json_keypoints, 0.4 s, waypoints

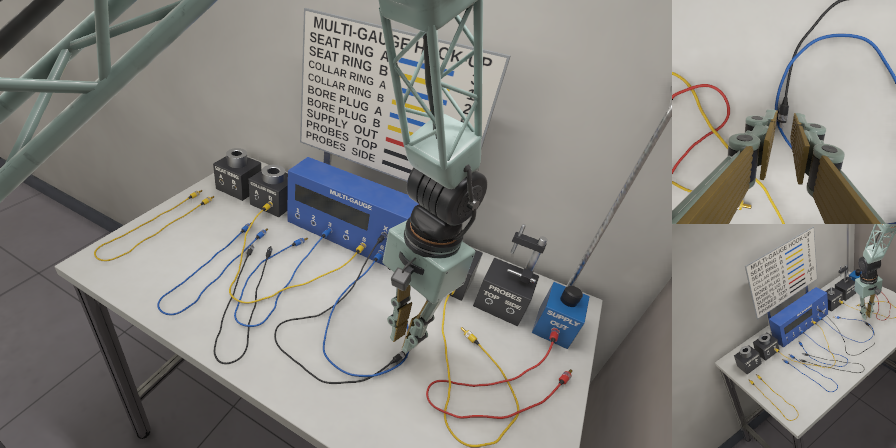R 747 -266 76, 0 0 -100, 33 94 0, 19. Base. Camera 193 -384 754, 70 37 -62, 52 -85 8
{"arm": {"points": [746.5, -265.9, 196.0, 740.1, -284.2, 76.0, 753.0, -247.1, 76.0]}, "base": [0.0, 0.0, 0.000]}

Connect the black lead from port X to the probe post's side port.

{"arm": {"points": [736.4, -260.1, 147.3, 729.7, -278.4, 27.3, 743.0, -241.3, 27.4]}}
